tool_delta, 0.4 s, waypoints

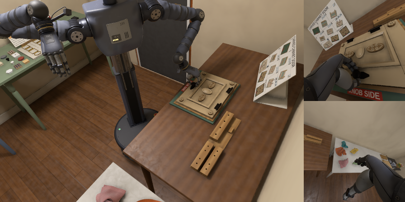R -418 489 709, 0 100 0, 38 0 -93, 96, tips 15 -12 123, 21 106 124, 4 106 125, -13 107 122, -28 104 102. L 179 991 1075, 1 100 0, -98 1 18, 26, tips 15 -24 124, 24 -66 125, 6 -64 126, -10 -40 66, -22 -39 59. Base. Camera 1052, -8 72 68, 99 11 0

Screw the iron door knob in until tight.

R500500500t500500500 L500501500500500500483t502478494i499511497m499510495r500500495l501500495 B500500500
